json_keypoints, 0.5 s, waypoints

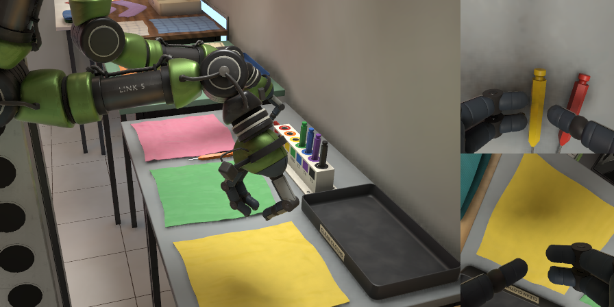R 293 -307 147, 1 0 -100, -59 81 0, 17, tips 0 -18 129, 12 17 131, -12 17 131. L 517 300 15, 19 1 -98, 98 4 19, 17, tips 0 18 129, 12 -17 131, -12 -16 130. Base. Camera 48 -990 634, 25 85 -46, 96 -28 0
{"right": {"points": [292.0, -307.4, 267.4, 303.7, -322.5, 147.4, 281.8, -292.4, 147.3], "thumb": [0.0, -17.6, 129.2], "index": [11.5, 16.6, 131.0], "middle": [-11.5, 16.8, 130.9]}, "left": {"points": [494.9, 298.5, 133.0, 535.5, 300.7, 18.5, 498.8, 299.3, 11.6], "thumb": [0.0, 18.0, 129.2], "index": [11.5, -16.7, 130.7], "middle": [-11.5, -16.2, 130.4]}, "base": [0.0, 0.0, 0.000]}

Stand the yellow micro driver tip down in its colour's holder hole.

{"right": {"points": [292.0, -307.4, 267.4, 303.6, -322.6, 147.4, 281.6, -292.4, 147.3], "thumb": [0.0, -17.7, 129.1], "index": [11.5, 16.7, 131.0], "middle": [-11.5, 16.9, 130.8]}, "left": {"points": [494.9, 298.6, 120.3, 535.5, 300.8, 5.9, 499.0, 299.5, -1.1], "index": [11.5, -16.8, 130.6], "middle": [-11.5, -15.9, 130.4]}, "base": [0.0, 0.1, 0.000]}
